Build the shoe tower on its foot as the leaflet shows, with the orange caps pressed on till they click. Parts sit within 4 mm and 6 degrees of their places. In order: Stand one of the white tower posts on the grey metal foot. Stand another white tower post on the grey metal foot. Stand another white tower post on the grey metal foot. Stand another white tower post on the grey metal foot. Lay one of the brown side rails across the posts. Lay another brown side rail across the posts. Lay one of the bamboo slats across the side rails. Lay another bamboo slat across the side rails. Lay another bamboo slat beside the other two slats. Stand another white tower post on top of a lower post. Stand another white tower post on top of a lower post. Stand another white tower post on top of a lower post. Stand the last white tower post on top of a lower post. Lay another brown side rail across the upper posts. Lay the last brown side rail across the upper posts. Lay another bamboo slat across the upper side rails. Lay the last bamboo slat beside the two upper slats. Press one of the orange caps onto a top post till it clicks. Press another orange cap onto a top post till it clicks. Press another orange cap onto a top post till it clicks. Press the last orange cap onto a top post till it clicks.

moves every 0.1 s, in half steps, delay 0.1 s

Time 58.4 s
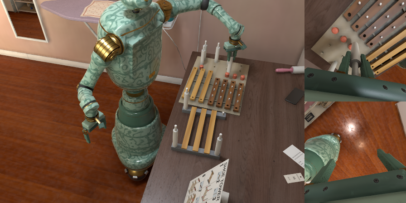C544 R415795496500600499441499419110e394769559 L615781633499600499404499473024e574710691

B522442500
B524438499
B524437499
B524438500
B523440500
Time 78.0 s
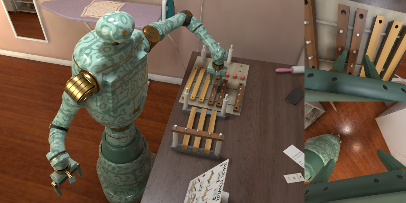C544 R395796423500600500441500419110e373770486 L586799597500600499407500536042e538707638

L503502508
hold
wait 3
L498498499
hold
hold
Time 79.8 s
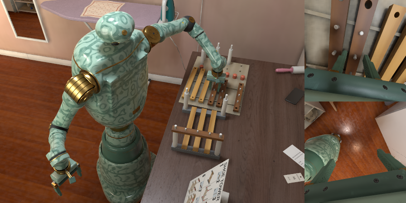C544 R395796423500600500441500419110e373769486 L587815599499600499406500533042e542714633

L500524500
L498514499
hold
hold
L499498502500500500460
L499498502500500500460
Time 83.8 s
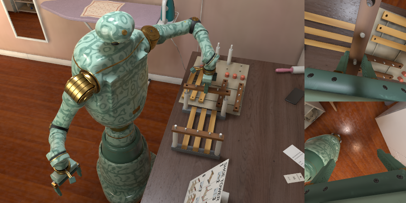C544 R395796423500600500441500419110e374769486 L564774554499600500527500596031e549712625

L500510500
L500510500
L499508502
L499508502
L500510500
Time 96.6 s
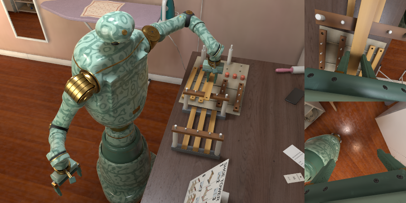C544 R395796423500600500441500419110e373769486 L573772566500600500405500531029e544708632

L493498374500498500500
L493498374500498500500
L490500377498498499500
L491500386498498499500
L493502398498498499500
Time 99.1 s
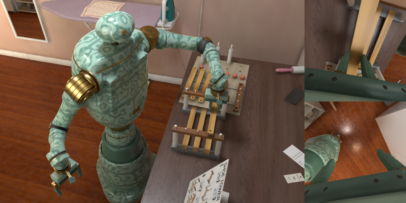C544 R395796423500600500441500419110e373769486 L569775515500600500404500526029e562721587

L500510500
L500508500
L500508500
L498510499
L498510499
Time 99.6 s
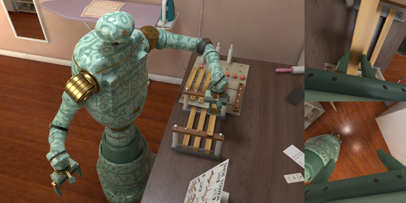C544 R395796423500600500441500419110e373769486 L569778515499600500404499527029e561723587

L499508502
L499506502
hold
hold
L500502500500500500515
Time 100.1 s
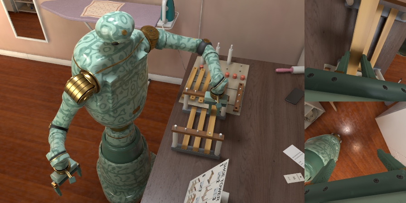C544 R395796423500600500441500419110e373769486 L569780514499600500404499527029e561724587

hold
hold
hold
L499494502
L500474503
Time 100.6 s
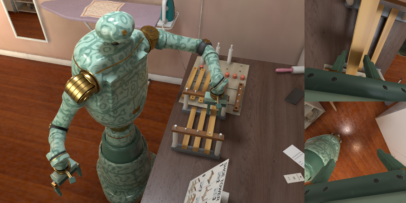C544 R395796423500600500441500419110e373769486 L569780514499600500404499527044e561724587

L498456511
L492460549
L486474589500502500500
L480488615
L478498626500502500500
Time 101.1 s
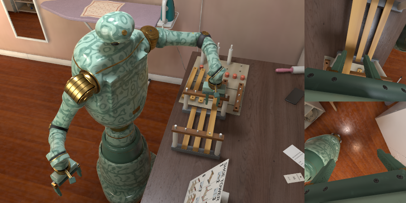C544 R395796423500600500441500419110e373769486 L567772528500600499404500528044e560719597

L478504629
L478506629502502501500
L478512629500504503500
L479520628
L479532625502502501500
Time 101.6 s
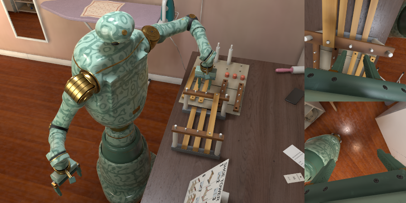C544 R395796423500600500441500419110e373769486 L561774562499600498405500530044e546710630

L477540621
L477544621502502501500
L480544620500502500500
L480544620500502500500e436452531
L479544619e442466524
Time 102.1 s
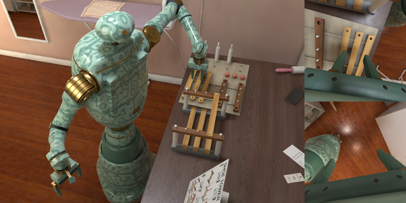C544 R395796423500600500441500419110e373769486 L556786595499600499405500531044e525693647

L481542611500502500500
L483536599
L486526578501502498500
L491518553
L495508527
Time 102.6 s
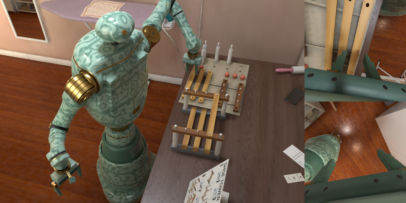C544 R395796423500600500441500419110e374769486 L551796621500600499406500533044e513686651

L498502509
hold
L501500498
L501502498
L501514498
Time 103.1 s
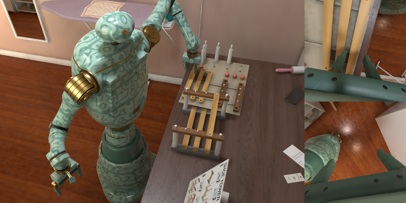C544 R395796423500600500441500419110e373769486 L551796623500600499406500533044e513686652

L498530499
L498542499
L500550500502500501500
L500552500
L501548498
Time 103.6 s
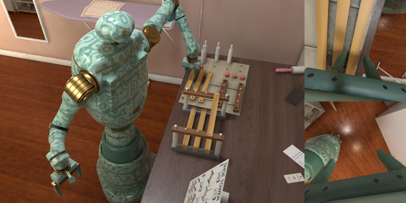C544 R395796423500600500441500419110e373769486 L551807623499600499406499533044e519691650

L498538499
L498530499
L498524499
L500518500
L500510500
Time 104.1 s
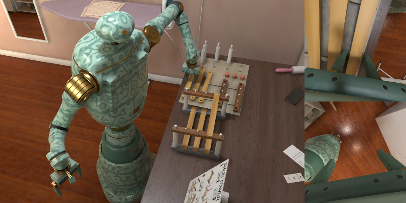C544 R395796423500600500441500419110e373769486 L551816623499600500406499533044e525697647

hold
hold
L500500500500500500460
L500500500500500500460
L500500500500500500460
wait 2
L500498500500500500460
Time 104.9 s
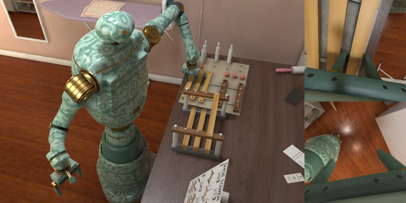C544 R395796423500600500441500419110e373769486 L551817623499600500406499533044e526698647

L500498500500500500490
L500500500500500500490
L500500500500500500490
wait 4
L500474500e481488510
L500448497e463472518
L504422483
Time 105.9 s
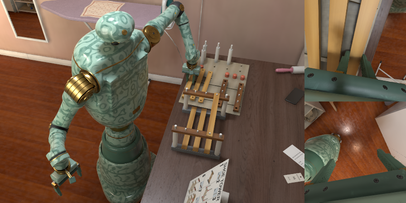C544 R395796423500600500441500419110e373769486 L551815623499600500406499533029e524697648

L512404468
L518394452
L520392440e473474506
L517390435e480480504
L513394430500498500500e496486499
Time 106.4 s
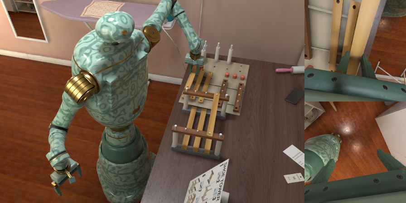C544 R395796423500600500441499419110e373769486 L554792615499600500406500533029e514687651

L509418413e523502491
L507446392499498502500e555526482
L500474378499498502500e579548470
L492494372e592568458
L485502371497498500500
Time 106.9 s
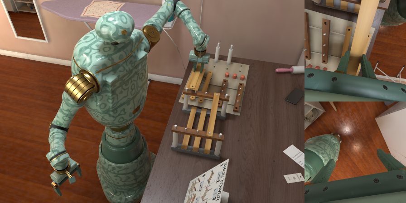C544 R395796423500600500441499419110e374769486 L556770588499600500405499531029e523691648

L480502371498496499500
L473502373
L468502372498498499500
L464502374497496500500e571570382
L462502377
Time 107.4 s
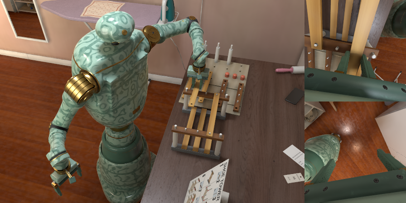C544 R395796423500600500441499419110e373769486 L550771553500600500404500529029e548715626

L461502387500498500500
L462504401
L471512427
L481518455497498500500
L491514479
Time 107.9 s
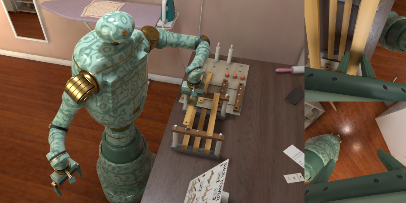C544 R395796423500600500441500419110e373769486 L541773525500600501404499528029e559725595

L497504495
hold
hold
hold
L502504501
L503508503502500501500
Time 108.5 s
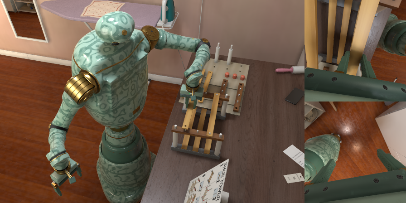C544 R395796423500600500441500419110e373769486 L540775522500600499404500527029e559727592

L502510501
L500510500
L500510500
L499510502
L499510502
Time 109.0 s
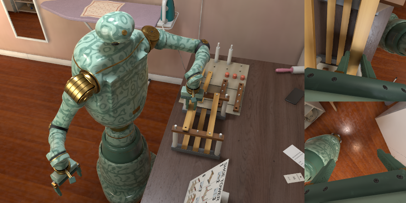C544 R395796423500600500441500419110e373769486 L540778522499600500404499527029e559728593

L500510500
L500510500
L500508500
hold
hold
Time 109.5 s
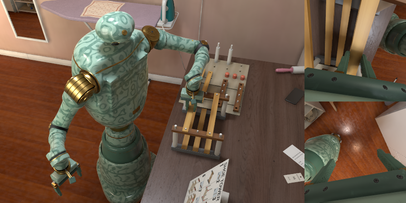C544 R395796423500600500441500419110e373769486 L540780523499600500404499527029e558730593

L499500502500500500514
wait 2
L500500500
hold
L500500500
L500496500
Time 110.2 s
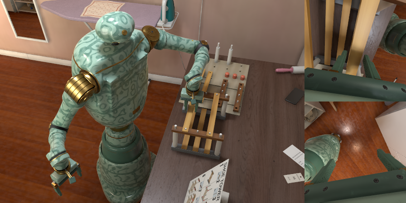C544 R395796423500600500441500419110e373769486 L540780523499600500404499527043e558730593

L500476503
L505458510
L518460540
L534472574500502500500
L543488600
